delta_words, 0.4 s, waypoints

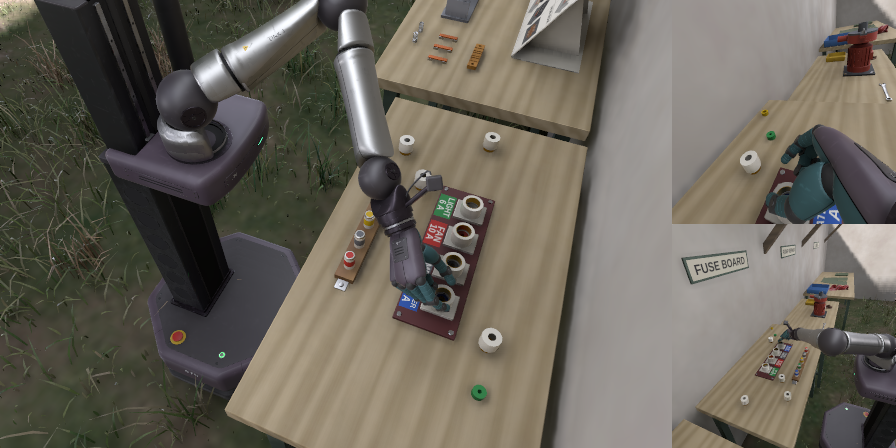R 199 772 440, 70 67 -23, -31 -1 -95, 26, tips 15 19 125, 15 75 125, 6 44 74, -10 40 66, -22 39 59. Base. Camera 848, 0 79 61, 100 0 0

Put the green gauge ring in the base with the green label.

R right 29 down 18 near 135 tipaway 1 cw 1 open 1t500500500i500500500m500500500r500500500l500500499
